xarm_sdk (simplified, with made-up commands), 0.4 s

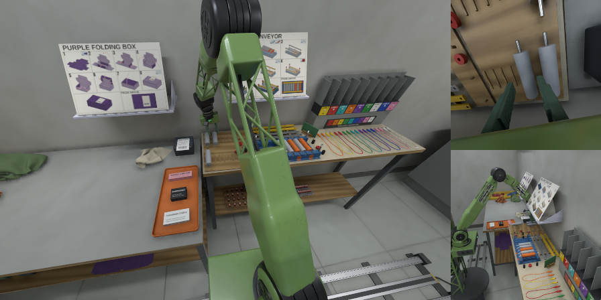R 829 138 59, -1 -17 -98, 2 98 -17, 42. Base. Camera 23 182 627, 74 -11 -66, -15 -99 0
arm.set_servo_cartesian([828.6, 138.0, 59.2, -169.9, -0.2, 179.0])
arm.set_gripper_position(342)
base.move(0.0, 0.0, 0.0)

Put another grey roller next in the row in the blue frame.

arm.set_servo_cartesian([831.8, 133.3, 25.0, -169.9, -0.2, 179.0])
base.move(0.0, 0.1, 0.0)
